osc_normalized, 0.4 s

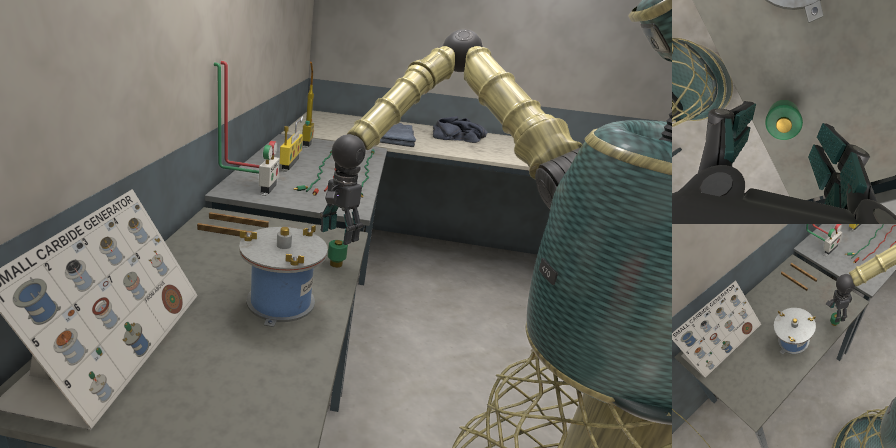R 571 -402 103, 0 -1 -100, 64 -76 0, 79. Camera 698 770 660, -9 -91 -41, -99 5 10

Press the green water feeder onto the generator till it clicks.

[-0.001, 0.008, -0.242, 0.008, -0.010, 0.000, -0.42]
